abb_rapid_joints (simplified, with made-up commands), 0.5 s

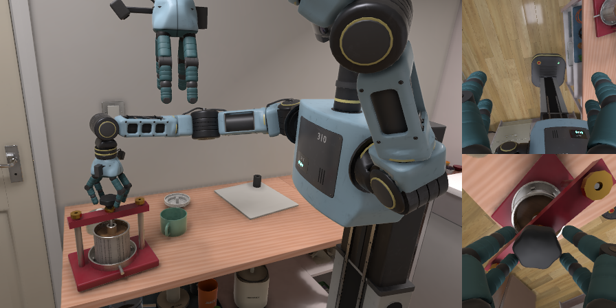R joints 77 30 -67 52 71 -95 -135, 616 -275 1031, 1 0 -100, -90 43 -1, 51, tips 18 -34 131, 19 33 131, -19 33 131, -19 -33 131. L joints 154 10 -134 57 -27 109 -58, 456 123 1414, 0 0 -100, 0 -100 0, 112, tips 19 66 131, 19 -66 131, -19 -66 131, -19 66 131. Torso joints 791. Base. Camera 505 669 1490, -25 -91 -32, -97 24 5
T_ROB_R: MoveAbsJ [76.9,29.7,-67.1,52.4,70.7,-95.2,-135.1], v10, fine, tool0;
T_ROB_R: g_MoveTo 51.0;
T_ROB_R: Set_thumb [18.3,-33.8,131.1];
T_ROB_R: Set_index [18.6,33.4,131.2];
T_ROB_R: Set_middle [-18.6,33.3,131.3];
T_ROB_R: Set_ring [-18.6,-33.4,130.7];
T_ROB_L: MoveAbsJ [153.7,9.8,-133.5,57.0,-26.8,108.5,-57.7], v10, fine, tool0;
T_ROB_L: g_MoveTo 111.7;
T_ROB_L: Set_thumb [18.6,66.1,131.0];
T_ROB_L: Set_index [18.6,-66.1,131.0];
T_ROB_L: Set_middle [-18.6,-66.1,131.0];
T_ROB_L: Set_ring [-18.6,66.1,131.0];
Set_torso [790.6];
Set_base [0.0,0.0,0.0];

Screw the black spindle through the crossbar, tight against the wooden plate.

T_ROB_R: MoveAbsJ [76.6,29.6,-66.6,52.2,70.4,-95.4,-129.2], v10, fine, tool0;
T_ROB_R: g_MoveTo 30.4;
T_ROB_R: Set_thumb [18.3,-21.8,129.2];
T_ROB_R: Set_index [18.6,15.7,128.2];
T_ROB_R: Set_middle [-18.6,15.5,128.3];
T_ROB_R: Set_ring [-18.6,-16.8,127.8];
Set_base [-0.1,0.0,0.0];
